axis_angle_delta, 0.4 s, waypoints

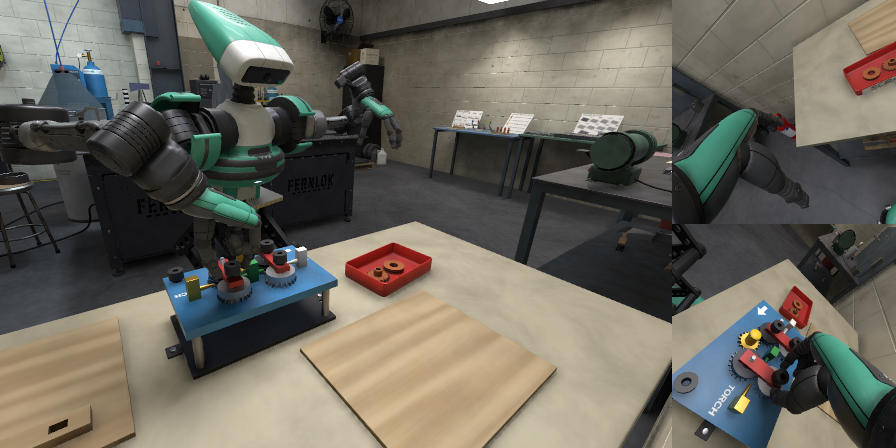R 457 -418 138, 1 -1 -100, 26 97 -1, 18, tips 15 24 125, 15 69 126, 6 44 74, -10 40 66, -21 39 59. L 379 228 252, 1 0 -100, -100 0 -1, 96, tips 15 12 123, 21 -106 124, 4 -106 125, -13 -107 122, -28 -104 102. Base. Camera 822 -707 383, -49 79 -36, 84 54 3

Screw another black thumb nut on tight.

right position: 0.1 0.2 0.0; rotation: 0.00 0.01 1.00 49.3; gripper: 1.7; thumb: 0.0 0.0 0.0; index: 0.0 0.0 0.0; middle: 0.0 0.0 0.0; ring: 0.0 0.0 0.0; little: -0.1 0.0 0.0
left position: 0.0 0.0 0.0
base: 0.0 0.0 0.0
